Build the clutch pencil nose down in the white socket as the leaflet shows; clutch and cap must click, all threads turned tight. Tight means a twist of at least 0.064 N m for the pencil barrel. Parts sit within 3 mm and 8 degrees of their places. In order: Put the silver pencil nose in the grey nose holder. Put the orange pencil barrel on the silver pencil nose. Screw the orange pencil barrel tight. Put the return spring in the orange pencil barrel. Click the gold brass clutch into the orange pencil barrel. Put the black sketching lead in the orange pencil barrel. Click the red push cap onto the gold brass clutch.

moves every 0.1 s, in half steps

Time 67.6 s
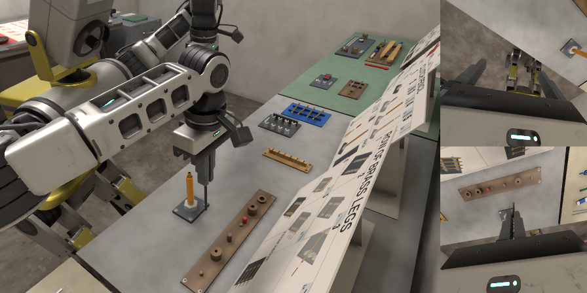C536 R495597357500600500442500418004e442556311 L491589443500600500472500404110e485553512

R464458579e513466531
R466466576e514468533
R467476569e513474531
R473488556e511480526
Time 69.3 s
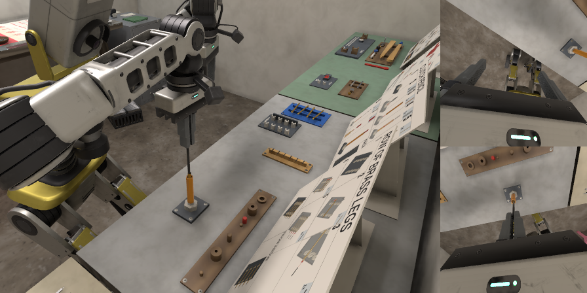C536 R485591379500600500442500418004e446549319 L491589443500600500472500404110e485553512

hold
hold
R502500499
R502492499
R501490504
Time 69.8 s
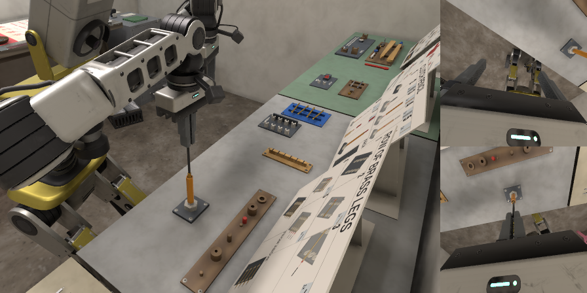C536 R485590379500600500442500418004e446549319 L491589443500600500472500404110e485553512

R501492508
R501498502
R501504496
R498506494
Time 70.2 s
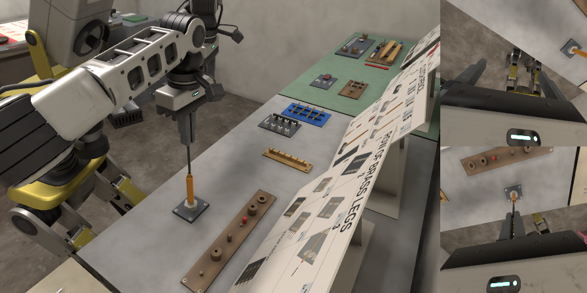C536 R485590379500600500442500418004e446549320 L491589443500600500472500404110e485553512

R499506498
R500506500
R500510500
hold
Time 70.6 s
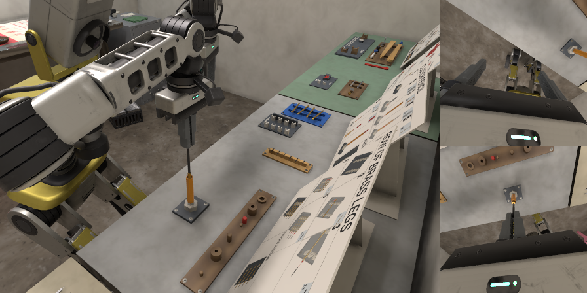C536 R485592379500600500442500418004e446549319 L491589443500600500472500404110e485553512

hold
hold
R500512500
R500528500
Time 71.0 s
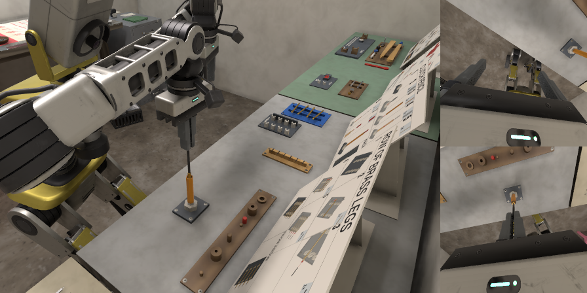C536 R485594379500600500442500418004e446550319 L491589443500600500472500404110e485553512

R500544500
R500552500e504516492
R500556500e504516492
R500552500
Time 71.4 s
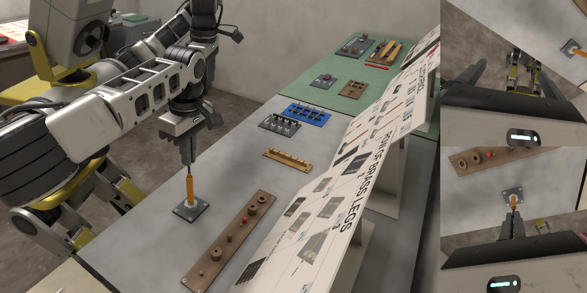C536 R485605379500600500442500418004e447553317 L491589443500600500472500404110e485553512

R500544500
R500532500500500500526
R500516500
hold
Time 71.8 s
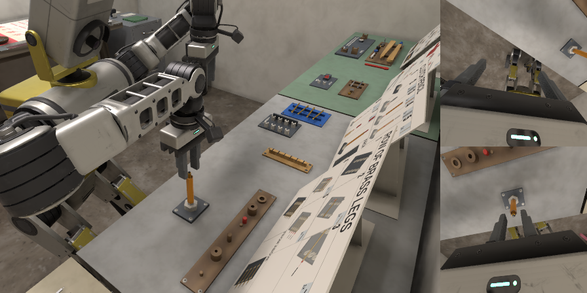C536 R485611379500600500442500418030e449556317 L491589443500600500472500404110e485553512

hold
hold
hold
R500490500500504500500
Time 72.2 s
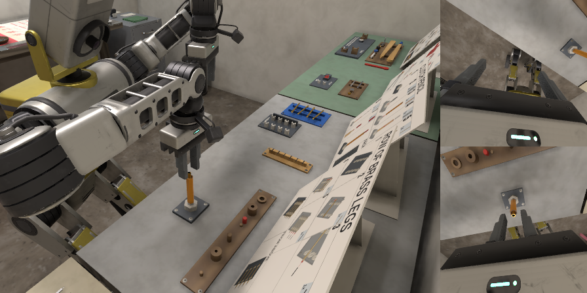C536 R485611379500600500442500418030e449556317 L491589443500600500472500404110e485553512

R502480499500510500500
R508472497500518500500
R515472495500526500500
R526482491500534500500
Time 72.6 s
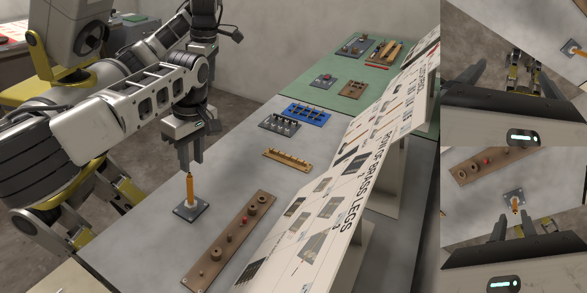C536 R487605378500600500430500429030e448554317 L491589443500600500472500404110e485553512

R534494488500536500500
R538504487500536500500e506494511
R538512488500536500500
R538518488499538498500
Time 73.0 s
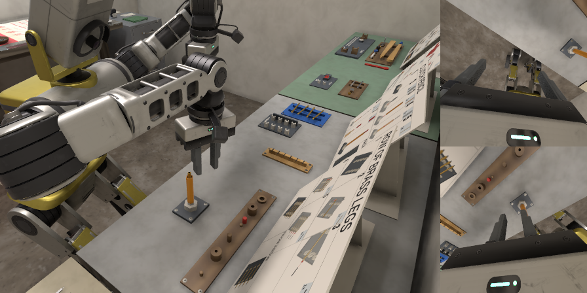C536 R496606375500600500413500451030e449553320 L491589443500600500472500404110e485553512

R536522487499538498500
R534522488500536500500
R533524490500536500500
R533526490500536500500
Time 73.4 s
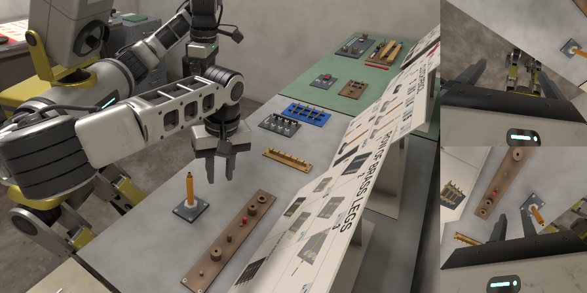C536 R503611373500600500403500477030e452555321 L491589443500600500472500404110e485553512

R532528489500538500500
R530530489499538498500
R528532490499536498500
R526532491500536500500e510506509
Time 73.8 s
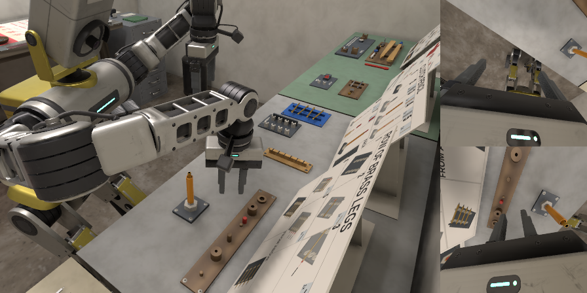C536 R509618370500600500400500505030e455558323 L491589443500600500472500404110e485553512

R526534491500536500500
R525532493499536498500
R523534492499536498500
R519538493500538500500
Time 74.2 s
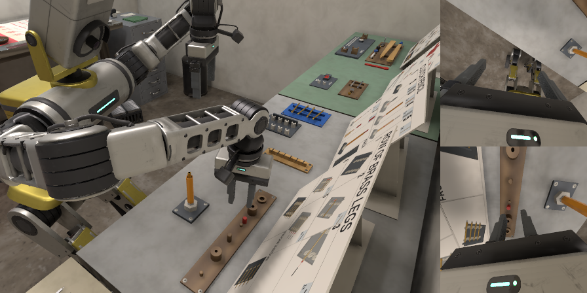C536 R514624369500600500404500528030e458560325 L491589443500600500472500404110e485553512

R517538494502536499500
R513536495500534500500
R509532497500530500500
R504526501500522500500
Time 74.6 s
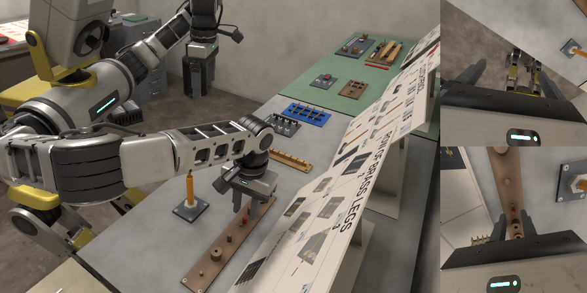C536 R517633368500600500416500554030e460563326 L491589443500600500472500404110e485553512

R502518499499514498500
R500508500
R500502500500502500500
hold
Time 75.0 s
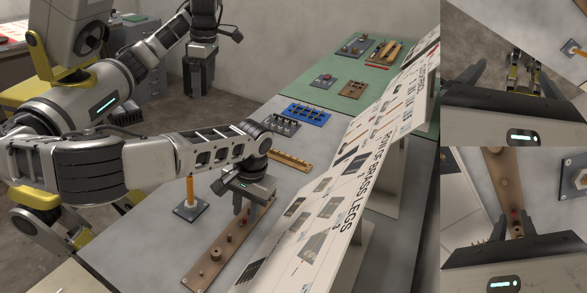C536 R517635368500600500418500558030e461564326 L491589443500600500472500404110e485553512

hold
R501508502
R503516501
R503518501
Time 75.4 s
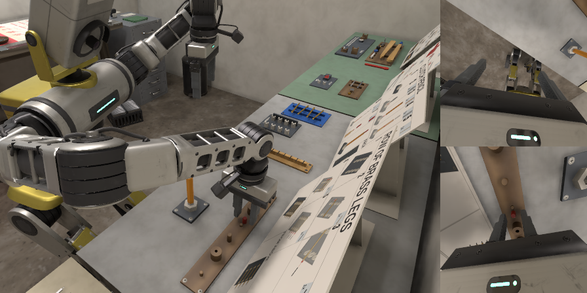C536 R517636368500600500418500558030e461565326 L491589443500600500472500404110e485553512

R500514500
R500510500
hold
R500500500
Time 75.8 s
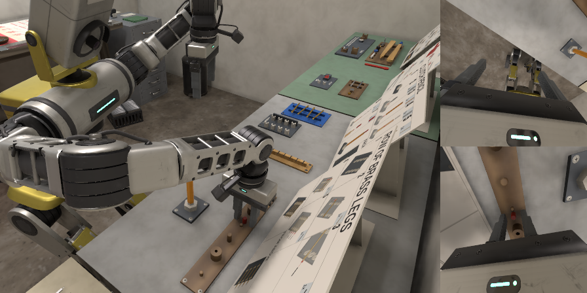C536 R518639368500600500418500558030e462566327 L491589443500600500472500404110e485553512

R500498500500500500470
hold
R500500500
hold
R500498500
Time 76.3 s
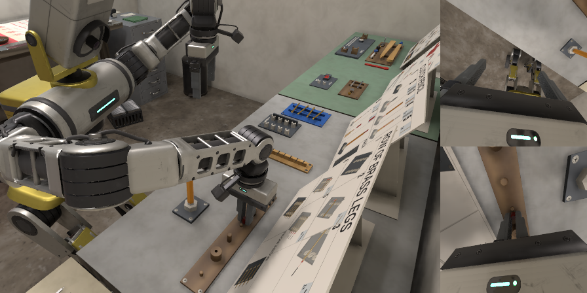C536 R518638368500600500418500558010e462566327 L491589443500600500472500404110e485553512

R500486500500498500500
R498472501500494500500
R494466500500484500500
R491466503500474500500
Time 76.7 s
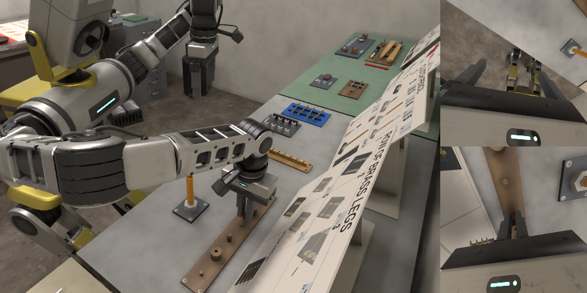C536 R517634368500600500415500553010e460564326 L491589443500600500472500404110e485553512

R487464505500468500500
R481464507500464500500e487480494
R477464506500462500500e485478493
R477464506501462502500
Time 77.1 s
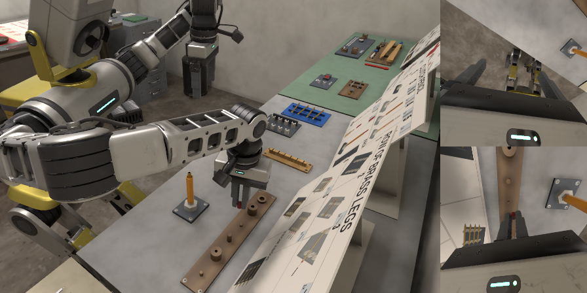C536 R513626369501600500404501529010e458560325 L491589443500600500472500404110e485553512

R476466509501462502500
R474466509500462500500
R474468509500464500500
R474468509500464500500
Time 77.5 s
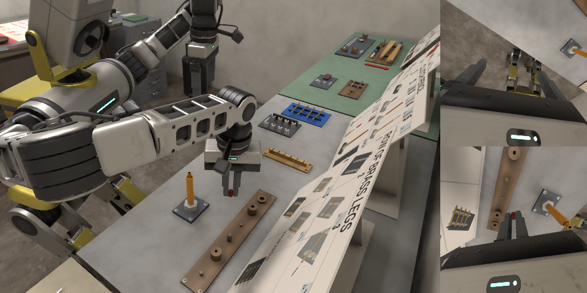C536 R508618371500600500400500501010e455557323 L491589443500600500472500404110e485553512

R472470510500462500500
R469470509500462500500
R469470509501464502500
R469470509499464503500
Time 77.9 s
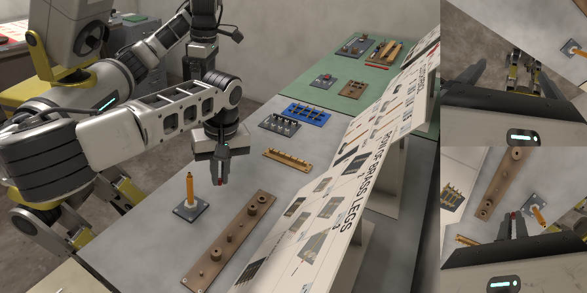C536 R502613373501600500403501476010e452556321 L491589443500600500472500404110e485553512

R470472511500462500500e488486496
R468474511500462500500
R466476512500464500500
R464480513501464502500
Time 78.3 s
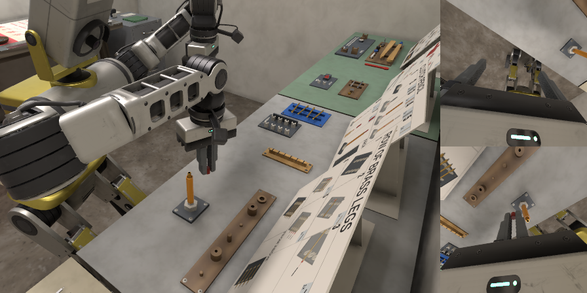C536 R494606376500600500415500447010e449553319 L491589443500600500472500404110e485553512

R462484512501462502500
R462492512500464500500
R470506511500466500500
R477518508500470500500
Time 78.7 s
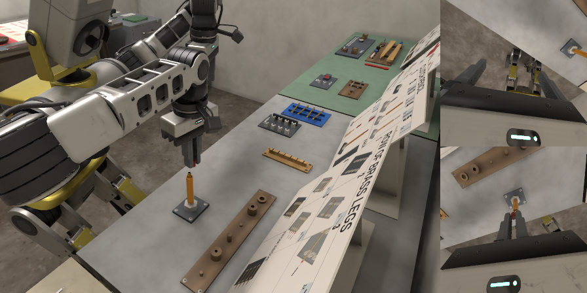C536 R487604378500600500433500426010e448554318 L491589443500600500472500404110e485553512

R489520504501478502500
R496516501500486500500
R500508500500492500500
hold
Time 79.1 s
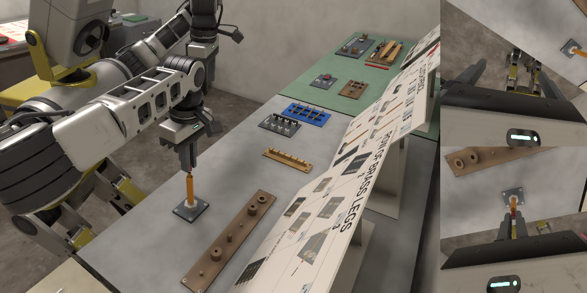C536 R485608379500600500442500418010e448556317 L491589443500600500472500404110e485553512

R500500500
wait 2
R499504504e499494504
R500506506
R499506503
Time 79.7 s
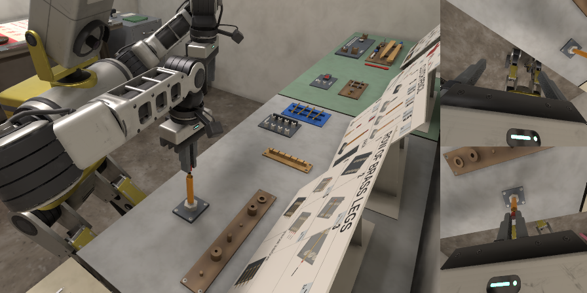C536 R485608380500600500442500418010e449555317 L491589443500600500472500404110e485553512

R499506496
R500506494
R499504498
R500506500
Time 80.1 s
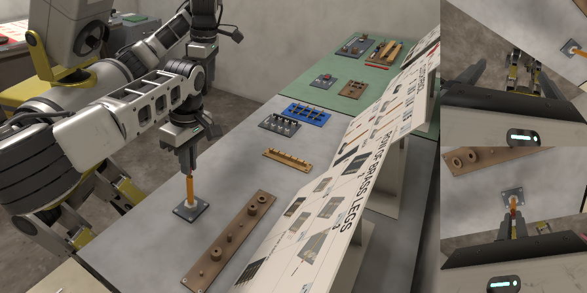C536 R485610379500600500442500418010e448556317 L491589443500600500472500404110e485553512

R500510500
hold
hold
hold
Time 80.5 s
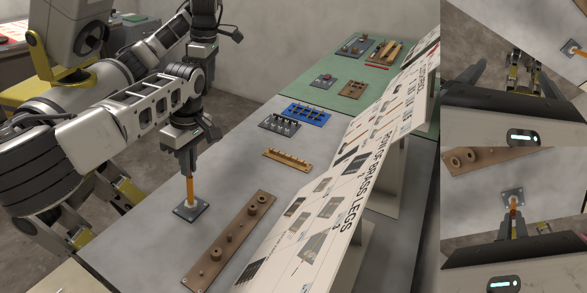C536 R485611379500600500442500418010e448556317 L491589443500600500472500404110e485553512

R500508500
R500516500
R500516500
R500516500
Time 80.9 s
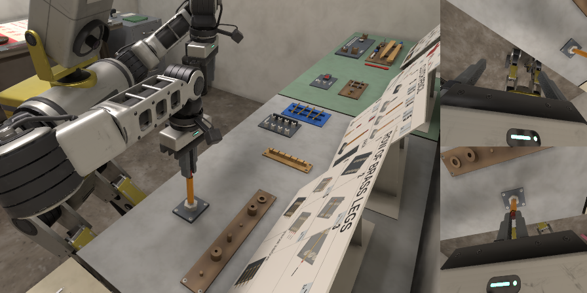C536 R485612379501600500442501418010e449557316 L491589443500600500472500404110e485553512

hold
hold
R499510498
R499504498
R500500500
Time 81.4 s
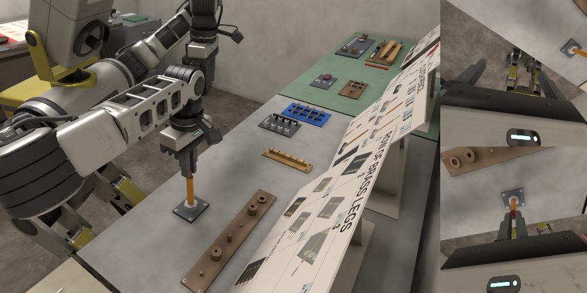C536 R485612379500600500442500418010e449557316 L491590443500600500472500404110e485553512

R500496500
R498494501
hold
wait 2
R502502499
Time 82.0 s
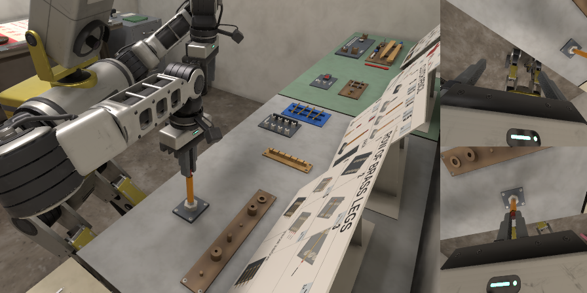C536 R485611379500600500442500418010e449557316 L491589443500600500472500404110e485553512

R500506500500500500520
hold
hold
hold
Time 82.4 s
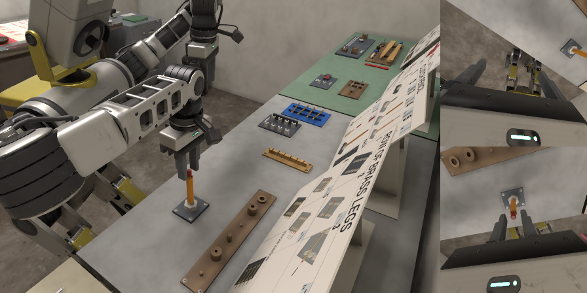C536 R485612379500600500442500418030e449557316 L491589443500600500472500404110e485553512

R502498499
R500484500
R498468501500500500530
R486452509
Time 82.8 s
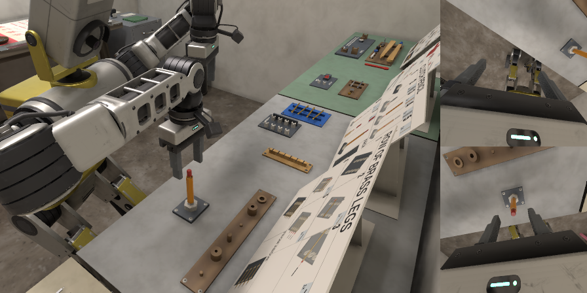C536 R484607379500600500442500418060e448556317 L491589443500600500472500404110e485553512

R474444518e488466513
R464440525
R461442527
R471450521
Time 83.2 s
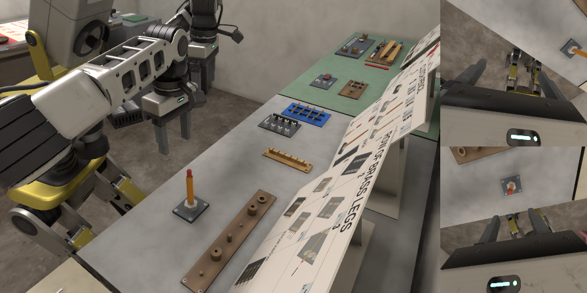C536 R478596384500600500442500418060e446549320 L491589443500600500472500404110e485553512

R483462512
R493480505
R498492501
hold
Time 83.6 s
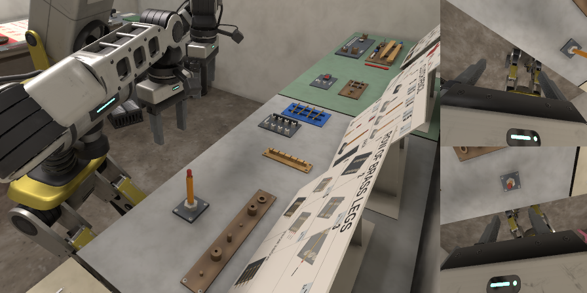C536 R476591385500600500442500418060e445546321 L491589443500600500472500404110e485553512

hold
hold
hold
hold
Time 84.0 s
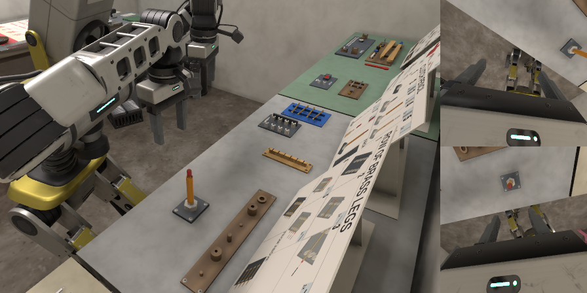C536 R476591385500600500442500418060e445546321 L491589443500600500472500404110e485553512

hold
hold
hold
hold
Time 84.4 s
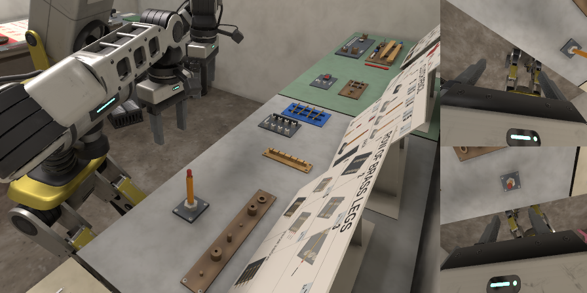C536 R476591385500600500442500418060e445546321 L491589443500600500472500404110e485553512

done
